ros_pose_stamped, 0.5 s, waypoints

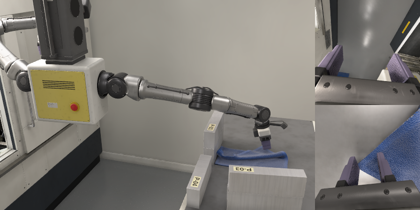R 225 -914 1285, 3 -25 -97, -99 -10 0, 40. L 368 316 1688, 0 0 -100, 0 -100 0, 94. Camera -1297 -766 2082, 90 24 -37, 25 -97 -3
right_pose: {position: {x: 0.2255, y: -0.9135, z: 1.2853}, orientation: {x: 0.736, y: -0.666, z: 0.094, w: 0.083}}
right_gripper: {position: 0.0399}
left_pose: {position: {x: 0.3677, y: 0.3161, z: 1.6877}, orientation: {x: -1.000, y: 0.000, z: 0.000, w: 0.000}}
left_gripper: {position: 0.0940}

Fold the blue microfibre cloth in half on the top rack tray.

right_pose: {position: {x: 0.2269, y: -0.9132, z: 1.2720}, orientation: {x: 0.735, y: -0.666, z: 0.094, w: 0.083}}
right_gripper: {position: 0.0000}
left_pose: {position: {x: 0.3679, y: 0.3159, z: 1.6875}, orientation: {x: -1.000, y: -0.001, z: 0.000, w: 0.000}}
